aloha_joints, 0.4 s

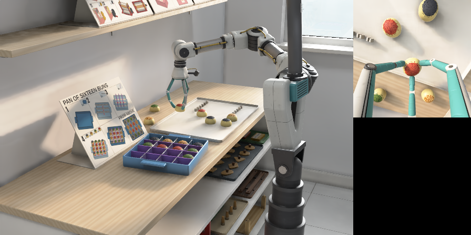R joints 117 38 -115 88 107 -80 -45, 675 -245 75, 0 0 -100, 2 100 0, 42, tips 0 -27 199, 24 14 199, -24 14 199. Torso joints 286. Base. Camera -609 1709 821, 53 -79 -33, -83 -55 0
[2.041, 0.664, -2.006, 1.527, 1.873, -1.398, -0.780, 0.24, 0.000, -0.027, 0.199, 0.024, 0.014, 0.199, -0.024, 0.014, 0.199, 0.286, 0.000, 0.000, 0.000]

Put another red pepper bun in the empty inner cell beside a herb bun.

[2.091, 0.602, -1.987, 1.747, 1.891, -1.364, -0.517, 0.15, 0.000, -0.020, 0.198, 0.015, 0.009, 0.197, -0.016, 0.009, 0.197, 0.287, 0.000, 0.000, 0.000]
